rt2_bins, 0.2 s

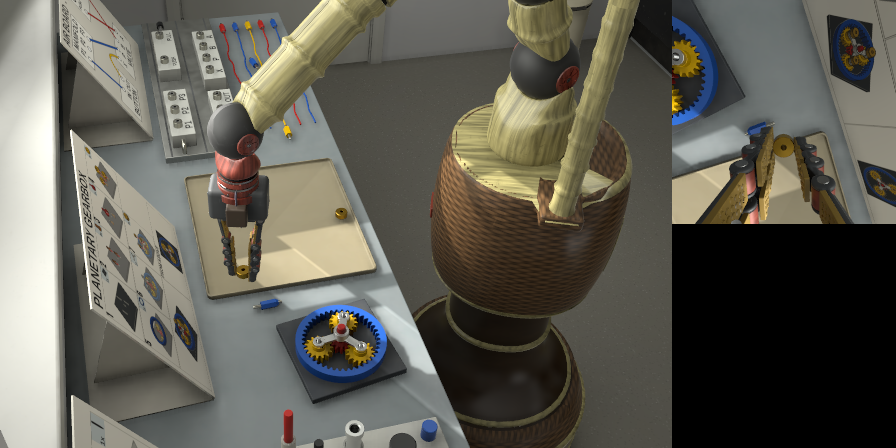R 521 426 112, 0 0 -100, 99 13 0, 22. Base. Camera 265 1357 1085, 8 -73 -67, -99 -14 4

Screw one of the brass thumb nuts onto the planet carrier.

0 109 139 128 128 128 200 254 128 128 128
